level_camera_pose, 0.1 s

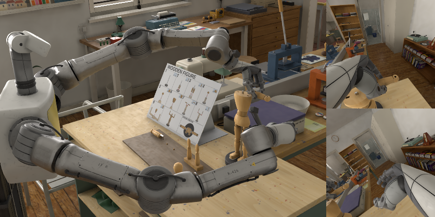R 351 659 1287, 0 39 92, 100 0 0, 39, tips 14 23 134, 26 78 136, 7 78 135, -11 43 71. L 325 607 1471, 28 88 -38, -81 0 -59, 8, tips 16 -33 134, 17 -66 135, 7 -49 68, -11 -47 60. Base. Camera 939, -2 40 91, 100 5 0
R588665572500539592600500500039t500500500i500500500m500500500r500500500 L581652618528588462419500441008t500500500i500500500m500500500r500500500 B500500500

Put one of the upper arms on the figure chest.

Ri500501499 L581652618528587460418500442000t501488496i502511496
